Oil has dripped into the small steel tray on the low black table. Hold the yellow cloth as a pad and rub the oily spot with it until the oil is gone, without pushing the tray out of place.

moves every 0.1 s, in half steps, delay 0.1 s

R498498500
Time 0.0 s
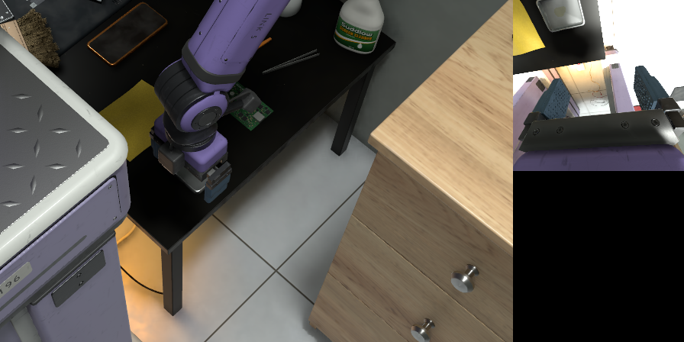C561 R498767398501600500574499433094e530621419

R495502507500506500500
R488508522500516500500
R481514537500528500500
R475520550500538500500
R470524562500546500500
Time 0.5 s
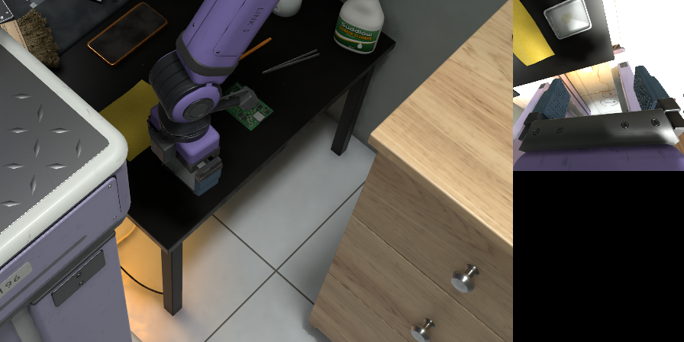C561 R495770404500600500563500422094e529623421

R465528569500552500500
R465528571500554500500
R465528569500552500500
R465528569500552500500
R465528571500552500500
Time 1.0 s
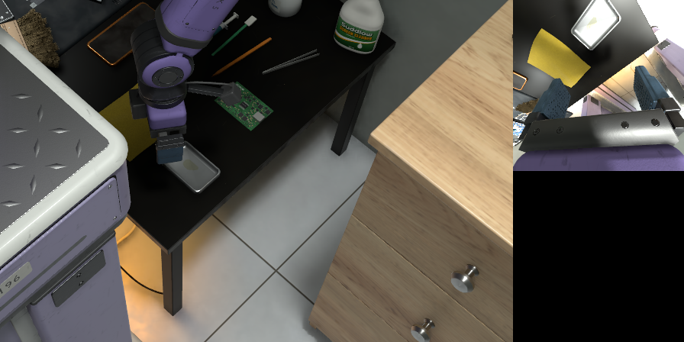C561 R486778423500600500518500402094e525631428

R465532571500552500500
R465534567500552500500
R468542563500554498500e489556502
R472552556500554498500e491566492
R478556543502548500500
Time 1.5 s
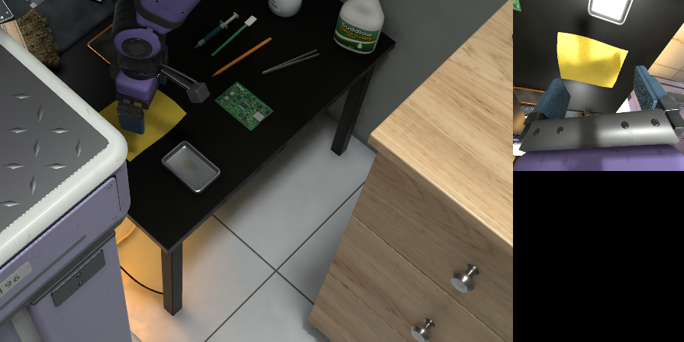C561 R477789441500600499467499406094e520643433

R484556530502542500500
R493548515500534500500
R497536506500526500500
R498522500502516500500
hold
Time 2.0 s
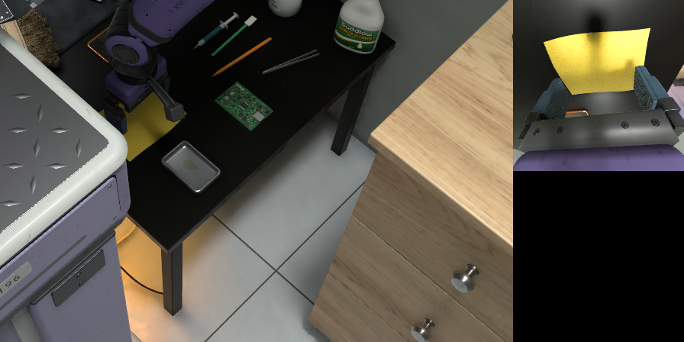C561 R474802447500600499438499422094e518659429

hold
hold
R500498500
hold
hold
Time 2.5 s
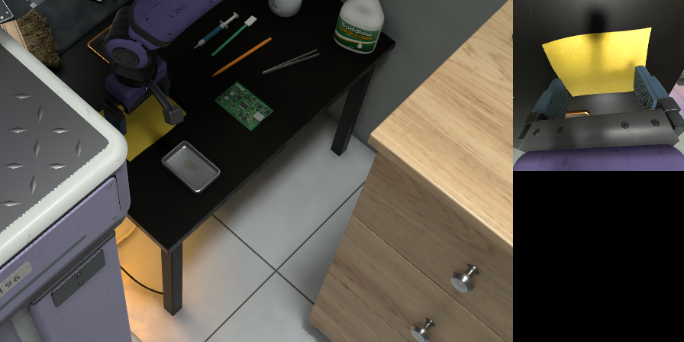C561 R474803447500600500437500423094e518661427

R498496500
hold
hold
hold
R500506500
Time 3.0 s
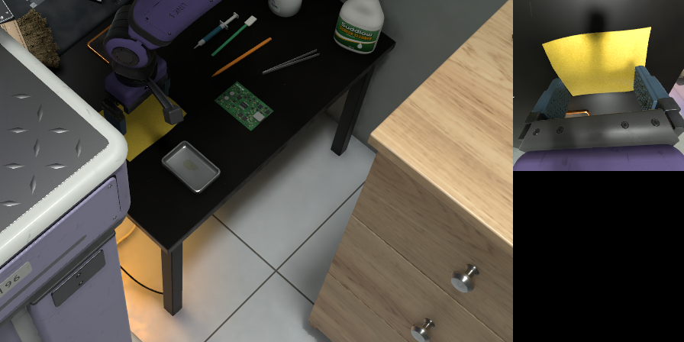C561 R474802447500600500437500422094e518661427

R500518498
R498526498
R498526498500500498500
R498522498
R500516498
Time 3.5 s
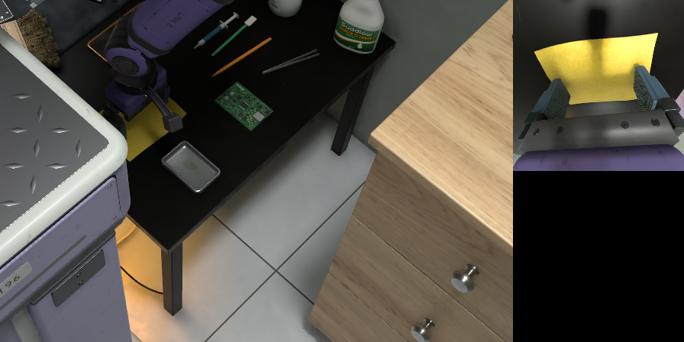C561 R474809447500600500437500422094e516666427

R500512498
R498508500
R498504500
hold
hold
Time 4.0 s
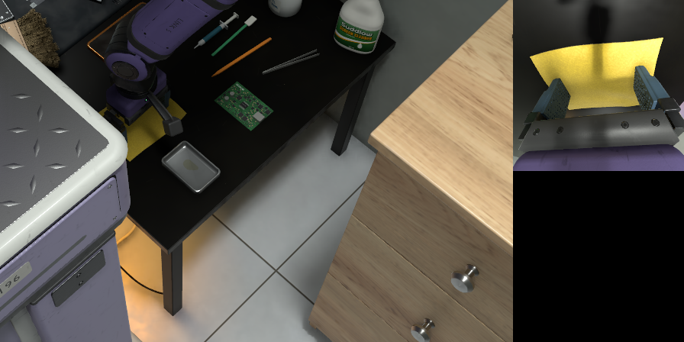C561 R474810447501600500437501422094e516667427

hold
R498504500498500500494
R500504498
R501504496500500500490
R501504496500500500490
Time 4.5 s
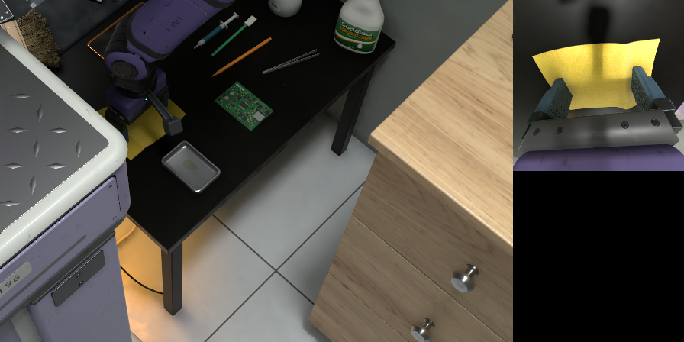C561 R474810447501600500437501422079e515667428

R501502496500500500490
R501502496500500500490
R503504496500500500490
R503504496500500500490
R503502496500500500490
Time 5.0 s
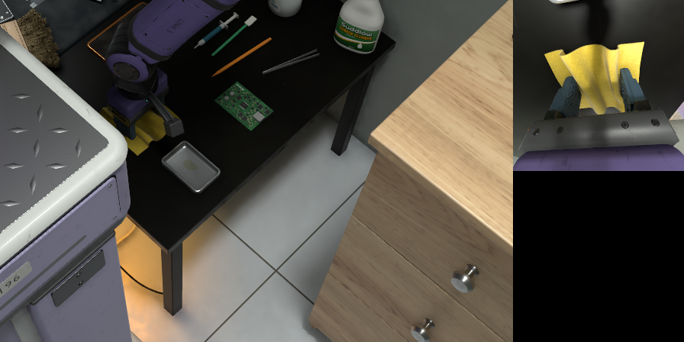C561 R475810446501600500437501422058e516667427

R503502496500500500490
R502502498500500500490
R503502496498500500490
R501504496498500500490
R501504496500500500490
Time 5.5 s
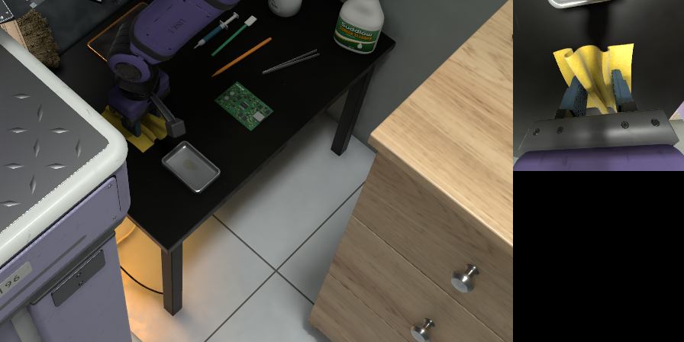C561 R475810446501600500437500422029e516667427

R501502496500500500490
R503502496500500500490
R503502496500500500491
R501502496500500500491
R500502498500500500497
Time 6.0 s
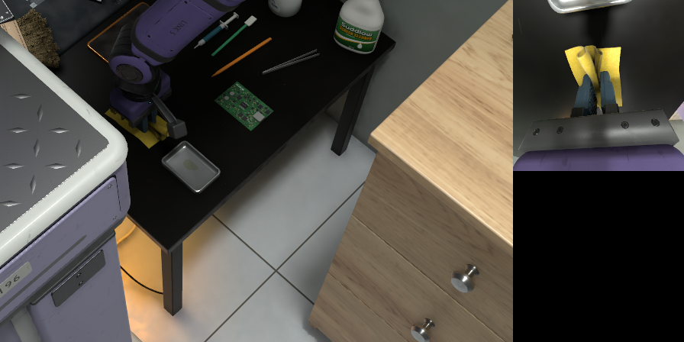C561 R476810445501600500437501422010e516667426

hold
hold
R500482500
R500464498500502500500
R508444491500504500500
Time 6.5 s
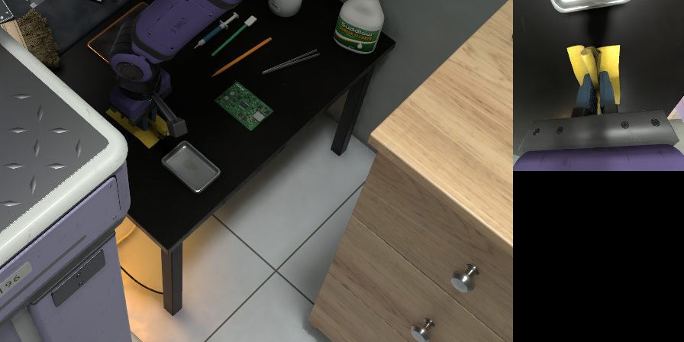C561 R476807445500600500437500423008e518664426

R517434483500504500500
R535448464500504500500
R555470445498504500500
R565486435498504500500
R564496437500504500500e535484433
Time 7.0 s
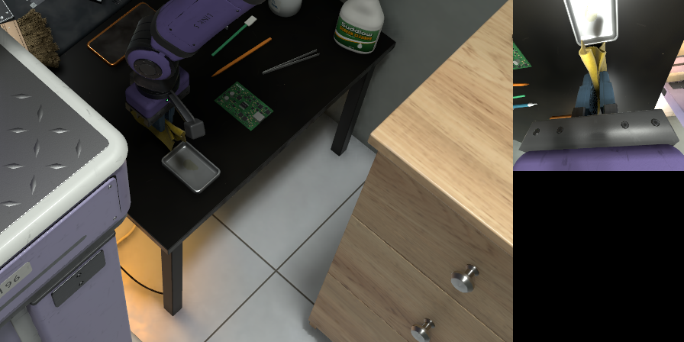C561 R485796436501600500434500425008e526653419

R557506441500504500500
R547514452500504500500
R530522471
R513524484
R503516494
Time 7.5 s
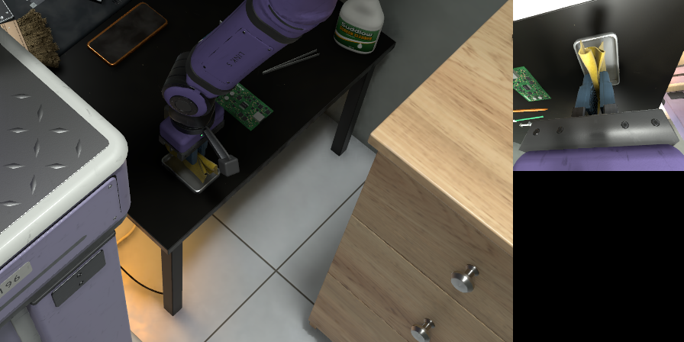C561 R498800424500600500432500427008e532653406

hold
hold
hold
R500498500
hold
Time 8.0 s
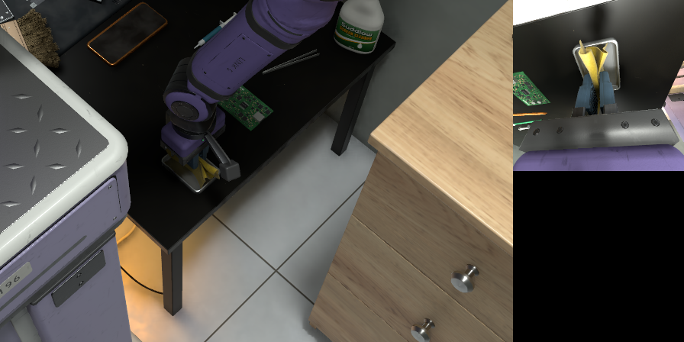C561 R498801423500600500432500427008e531655405

hold
R498498500
hold
hold
hold
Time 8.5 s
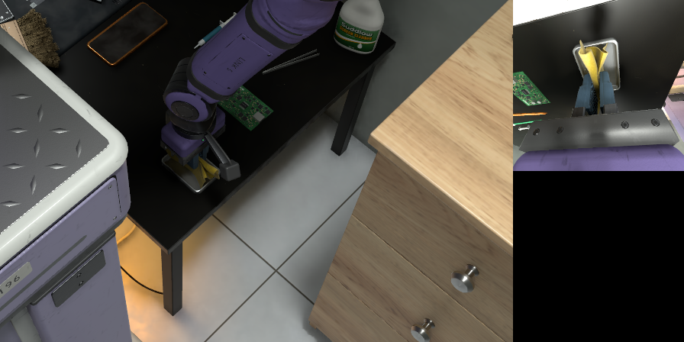C561 R498801423500600500432500427008e531655405

hold
hold
hold
hold
hold
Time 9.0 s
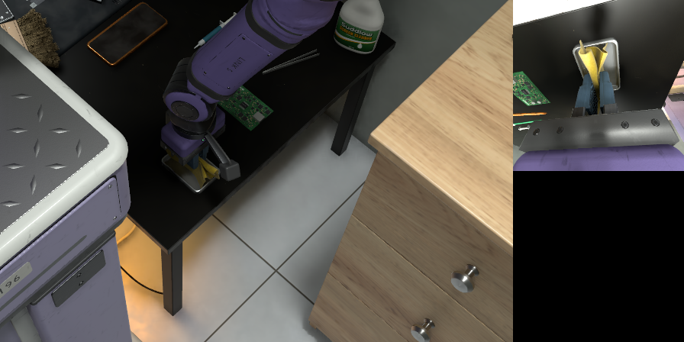C561 R498801423500600500432500427008e531655405

hold
hold
R498502500
R498506500
R500508500
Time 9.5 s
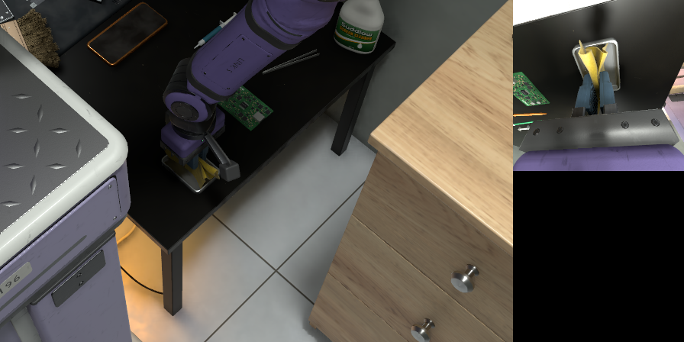C561 R498802423500600500432500427008e531655405

R500510500
R498510500
R498510500502500502500
R498510500
R500508500500500500500
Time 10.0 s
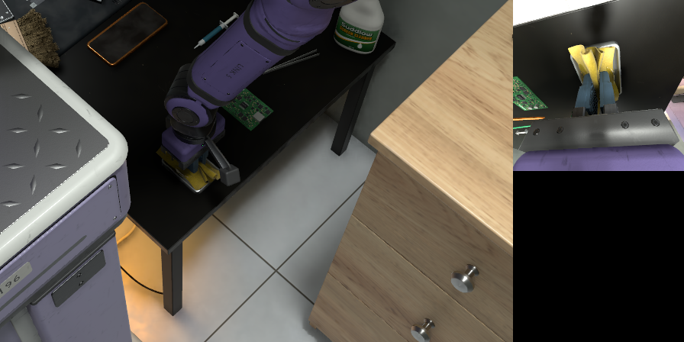C561 R498805423499600500432500427008e530658405

R500508500
R500508500
R498504500
R498504500
R498504500
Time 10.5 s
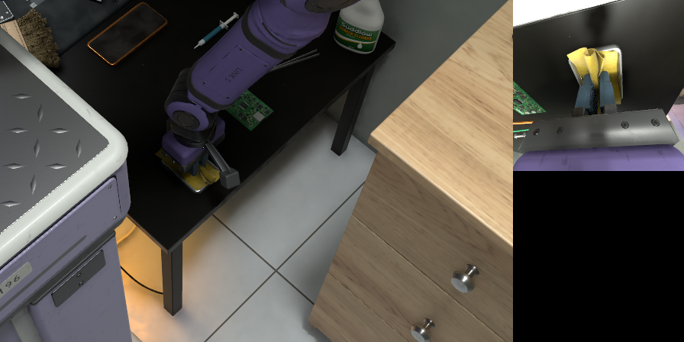C561 R498808423500600500432500427008e529660405

R498504500
R500504500
R500504500
R498504500
R498504500
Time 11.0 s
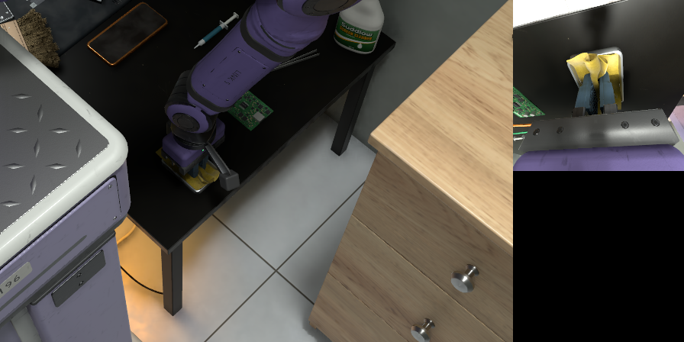C561 R498809423500600500432500427008e529661406

R500504500
R498498500
hold
hold
R500498500
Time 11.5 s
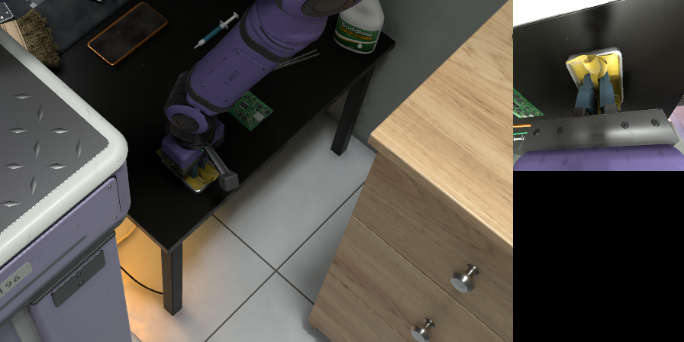C561 R498809423500600500432500427008e529662406

hold
hold
R500500498
hold
R503500496
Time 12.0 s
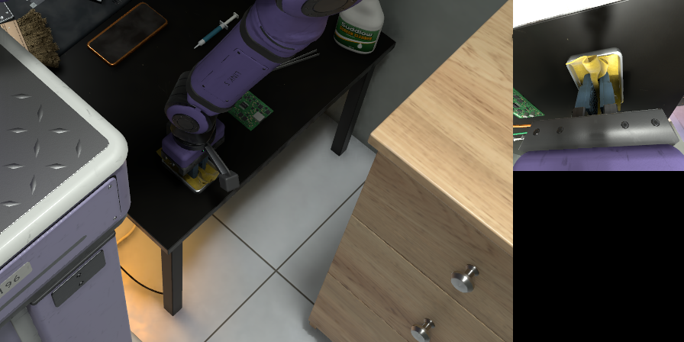C561 R498809423500600500432500427008e529662406

R503500496
R503500496
hold
hold
R496502501
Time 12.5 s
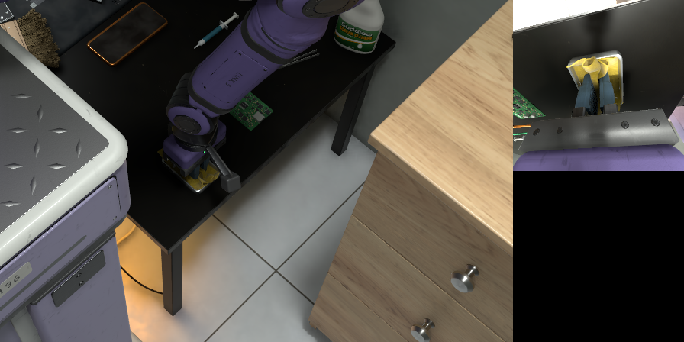C561 R499809423500600500432500427008e529661405

R493500505
R491500506
R491502506
R491500506
R493500505
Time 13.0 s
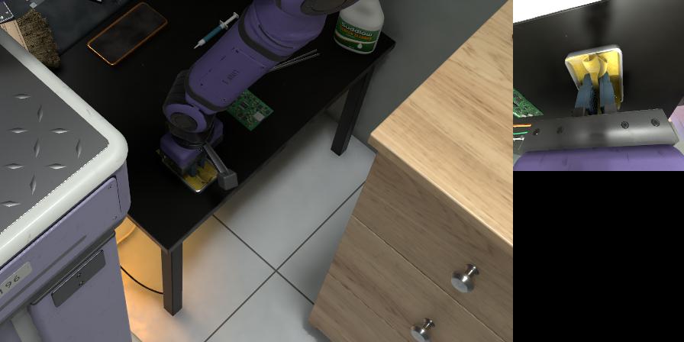C561 R497809424500600500432500427008e528662406

R498502502
R502500498
R505500495
R508500491
R510500488
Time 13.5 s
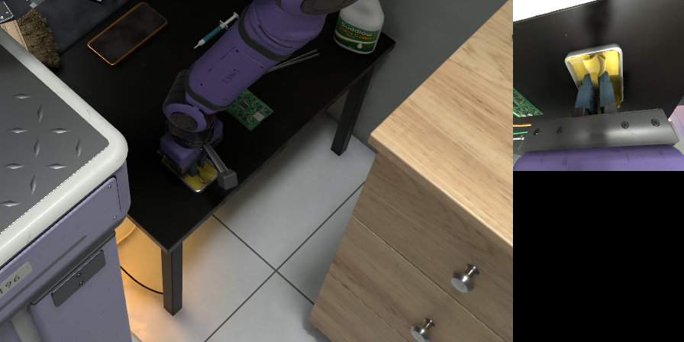C561 R498809424500600500432500427008e528662406

R512502488
R510500492
R505500495
R498500498
R496502501
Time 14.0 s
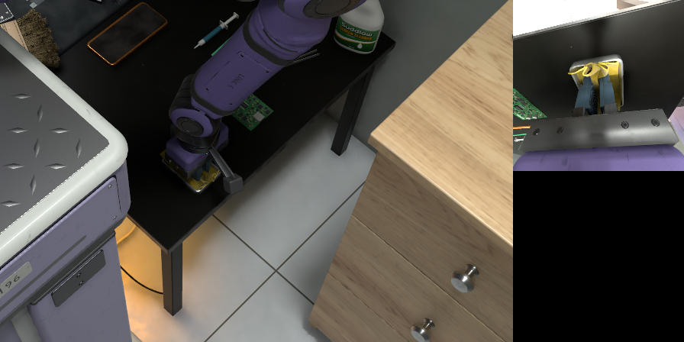C561 R500809422500600500432500427008e529661405

R491502506
R486500510
R484500511
R486500512
R490502508
